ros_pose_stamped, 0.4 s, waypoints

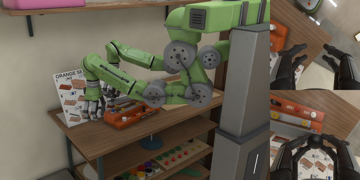R 527 244 165, -1 9 -100, -42 90 9, 30, tips 18 -22 146, 18 24 146, -18 22 146, -18 -21 146. L 394 417 153, 0 0 -100, -57 82 0, 43, tips 19 30 146, 18 -29 147, -18 -30 146, -18 30 147. Base. Camera -572 876 716, 75 -54 -38, -58 -81 -1
right_pose: {position: {x: 0.5271, y: 0.2442, z: 0.1646}, orientation: {x: -0.215, y: 0.975, z: 0.047, w: 0.003}}
right_gripper: {position: 0.0301}
right_thumb: {thumb_x: 0.0184, thumb_y: -0.0225, thumb_z: 0.1462}
right_index: {index_x: 0.0184, index_y: 0.0237, index_z: 0.1462}
right_middle: {middle_x: -0.0184, middle_y: 0.0220, middle_z: 0.1458}
right_ring: {ring_x: -0.0184, ring_y: -0.0209, ring_z: 0.1465}
left_pose: {position: {x: 0.3942, y: 0.4169, z: 0.1534}, orientation: {x: -0.300, y: 0.954, z: 0.000, w: 0.000}}
left_gripper: {position: 0.0434}
left_thumb: {thumb_x: 0.0187, thumb_y: 0.0300, thumb_z: 0.1464}
left_index: {index_x: 0.0184, index_y: -0.0295, index_z: 0.1469}
left_middle: {middle_x: -0.0184, middle_y: -0.0302, middle_z: 0.1464}
left_ring: {ring_x: -0.0184, ring_y: 0.0302, ring_z: 0.1467}
base: {forward: 0.0000, left: 0.0000, turn_left: 0.000}

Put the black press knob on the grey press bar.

right_pose: {position: {x: 0.5265, y: 0.2444, z: 0.1643}, orientation: {x: 0.272, y: 0.961, z: 0.045, w: -0.021}}
right_gripper: {position: 0.0155}
right_thumb: {thumb_x: 0.0178, thumb_y: -0.0130, thumb_z: 0.1431}
right_index: {index_x: 0.0204, index_y: 0.0081, index_z: 0.1414}
right_middle: {middle_x: -0.0164, middle_y: 0.0085, middle_z: 0.1410}
right_ring: {ring_x: -0.0164, ring_y: -0.0069, ring_z: 0.1415}
left_pose: {position: {x: 0.3942, y: 0.4173, z: 0.1532}, orientation: {x: -0.300, y: 0.954, z: 0.000, w: 0.000}}
left_gripper: {position: 0.0435}
left_thumb: {thumb_x: 0.0188, thumb_y: 0.0304, thumb_z: 0.1464}
left_index: {index_x: 0.0184, index_y: -0.0294, index_z: 0.1469}
left_middle: {middle_x: -0.0184, middle_y: -0.0302, middle_z: 0.1463}
left_ring: {ring_x: -0.0184, ring_y: 0.0305, ring_z: 0.1466}
base: {forward: 0.0001, left: -0.0002, turn_left: 0.000}
